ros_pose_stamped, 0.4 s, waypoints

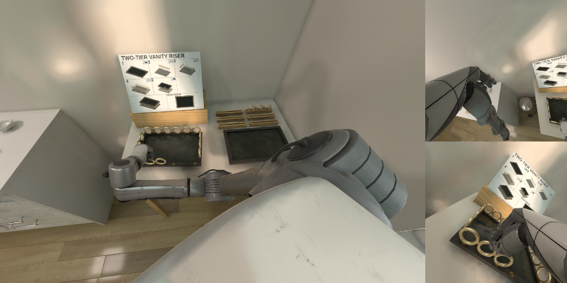R 622 -31 974, 20 -18 -96, 79 -56 27, 0, tips 17 43 134, 25 54 136, 6 56 135, -11 52 132. L 666 134 1705, 0 0 -100, -100 0 0, 104, tips 9 10 133, 25 -112 135, 6 -113 135, -11 -113 131. Base. Head -38 52. Camera 115 -44 1622, 48 -37 -79, -61 -79 0
right_pose: {position: {x: 0.6218, y: -0.0310, z: 0.9744}, orientation: {x: 0.881, y: 0.454, z: 0.048, w: 0.127}}
right_gripper: {position: 0.0000}
right_thumb: {thumb_x: 0.0173, thumb_y: 0.0432, thumb_z: 0.1341}
right_index: {index_x: 0.0248, index_y: 0.0544, index_z: 0.1357}
right_middle: {middle_x: 0.0064, middle_y: 0.0562, middle_z: 0.1355}
right_ring: {ring_x: -0.0110, ring_y: 0.0524, ring_z: 0.1317}
left_pose: {position: {x: 0.6664, y: 0.1343, z: 1.7053}, orientation: {x: 0.707, y: -0.707, z: -0.001, w: 0.001}}
left_gripper: {position: 0.1037}
left_thumb: {thumb_x: 0.0088, thumb_y: 0.0100, thumb_z: 0.1331}
left_index: {index_x: 0.0249, index_y: -0.1125, index_z: 0.1348}
left_middle: {middle_x: 0.0065, middle_y: -0.1126, middle_z: 0.1353}
left_ring: {ring_x: -0.0113, ring_y: -0.1133, ring_z: 0.1313}
base: {forward: 0.0000, left: 0.0000, turn_left: 0.000}
head: {pan: -0.657, tilt: 0.915}

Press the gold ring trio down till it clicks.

right_pose: {position: {x: 0.6216, y: -0.0307, z: 0.9644}, orientation: {x: 0.881, y: 0.454, z: 0.047, w: 0.127}}
right_thumb: {thumb_x: 0.0178, thumb_y: 0.0500, thumb_z: 0.1322}
right_index: {index_x: 0.0237, index_y: 0.0491, index_z: 0.1339}
right_middle: {middle_x: 0.0064, middle_y: 0.0534, middle_z: 0.1343}
right_ring: {ring_x: -0.0110, ring_y: 0.0520, ring_z: 0.1316}
left_pose: {position: {x: 0.6664, y: 0.1342, z: 1.7052}, orientation: {x: 0.707, y: -0.707, z: -0.001, w: 0.000}}
